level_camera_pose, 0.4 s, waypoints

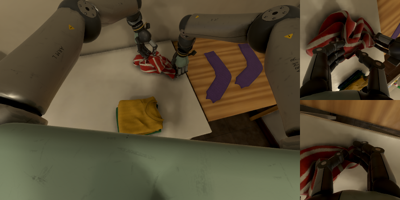R 161 650 501, -2 100 -1, 52 0 -85, 12, tips 0 -15 144, 23 16 146, 0 15 146, -23 15 146. L 2 575 574, 38 91 -18, 82 -42 -38, 25, tips 0 22 145, 23 -21 146, 0 -21 146, -23 -21 146. Base. Head 6 64. Camera 1488, 0 90 43, 100 0 0
R540662375498600499552500415012t500500500i500500500m500500500r500500500 L501644394538591482582458462025t500500500i500500500m500500500r500500500 B500500500 E500500

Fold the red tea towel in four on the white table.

R540663375497600500552501415000t500511496i500494498m500494498r500493498 L501644394538591481582458462026t500500499m500501500 E498498
